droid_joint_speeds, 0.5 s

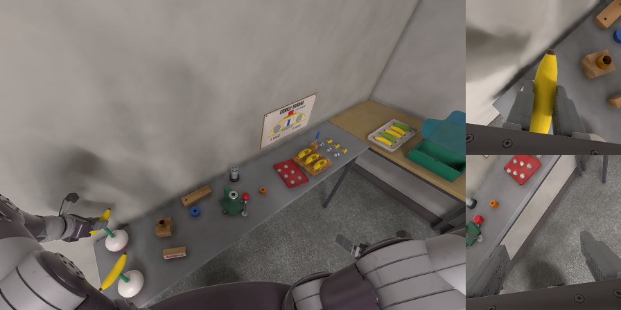R joints 87 23 30 126 91 47 24, 234 -435 215, 73 1 -69, -26 -92 -28, 94. L joints 49 25 44 82 61 37 53, 425 428 188, 49 -24 -84, -43 -90 1, 27. Torso joints 782. Base. Camera 22 -10 881, 71 -9 -70, -12 -99 0

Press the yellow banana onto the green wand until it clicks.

[0.00, 0.00, 0.00, 0.00, 0.00, 0.00, 0.00, 0.00, 0.00, 0.05, 0.03, -0.04, 0.04, -0.02, -0.06, 0.99, 0.000, 0.000, 0.000, 0.000]
